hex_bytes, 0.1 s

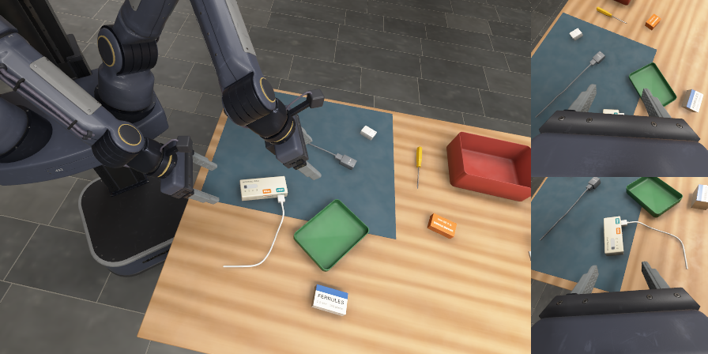R -87 618 360, 68 73 10, 13 2 -99, 80. L 131 538 387, 61 79 8, 12 0 -99, 84. Camera 708, 5 85 52, 100 -6 0

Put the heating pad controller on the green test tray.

7698356EE80080080046B6D57DF7D18008008003CD
